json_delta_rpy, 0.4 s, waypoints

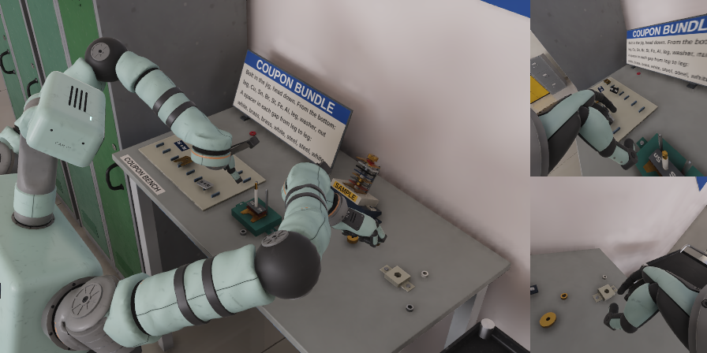R 642 -271 100, 35 18 -92, 46 -89 0, 11, tips 14 23 91, 14 56 92, 6 37 62. L 560 64 104, 41 -8 -91, -19 -98 1, 35, tips 13 -6 93, 12 -72 95, 5 -37 62. Base. Camera -45 -854 937, 48 63 -61, 80 -60 0

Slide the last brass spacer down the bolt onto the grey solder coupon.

{"right": {"position": {"x": 80.4, "y": 41.0, "z": -63.8}, "rotation": {"roll": 0.9, "pitch": -1.6, "yaw": -16.1}, "thumb": {"thumb_x": -0.1, "thumb_y": 0.2, "thumb_z": 0.0}, "index": {"index_x": -0.3, "index_y": 0.0, "index_z": 0.0}, "middle": {"middle_x": 0.0, "middle_y": 0.0, "middle_z": 0.1}}, "left": {"position": {"x": 3.5, "y": 144.2, "z": 28.7}, "rotation": {"roll": 0.5, "pitch": 1.5, "yaw": -16.4}, "thumb": {"thumb_x": 0.6, "thumb_y": -0.6, "thumb_z": 0.4}, "index": {"index_x": -0.1, "index_y": 0.0, "index_z": 0.0}, "middle": {"middle_x": 0.0, "middle_y": 0.0, "middle_z": 0.1}}}
